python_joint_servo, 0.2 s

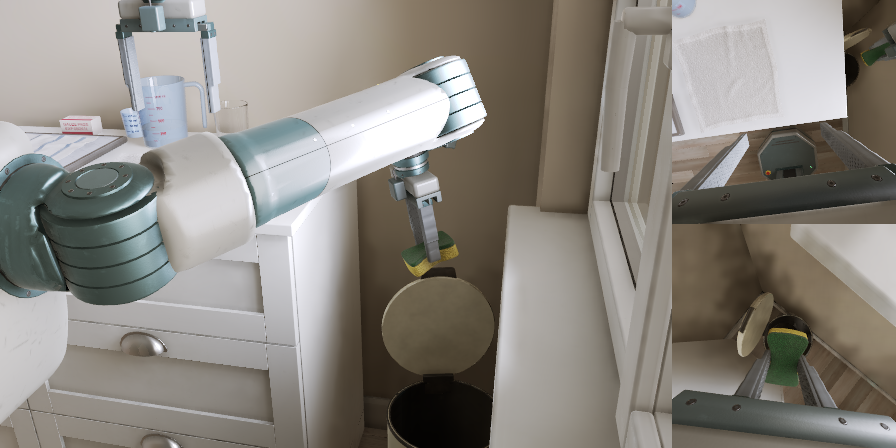R joints 100 40 -123 69 -84 70 -93, 740 -446 722, 7 -17 -98, -86 -51 3, 46. L joints 118 8 -91 81 -63 97 -105, 571 -46 1038, 0 0 -100, 0 -100 0, 128. Torso joints 529. Camera -414 -595 1292, 88 25 -40, 26 -97 -4
right.servo_j([1.752, 0.701, -2.141, 1.199, -1.465, 1.219, -1.631])
right.gripper.move(0.046)
left.servo_j([2.054, 0.144, -1.582, 1.422, -1.106, 1.694, -1.836])
left.gripper.move(0.128)
torso.move(0.529)

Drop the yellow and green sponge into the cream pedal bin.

right.servo_j([1.656, 0.707, -2.180, 1.214, -1.579, 1.085, -1.638])
right.gripper.move(0.044)
left.servo_j([2.053, 0.145, -1.583, 1.424, -1.107, 1.693, -1.836])
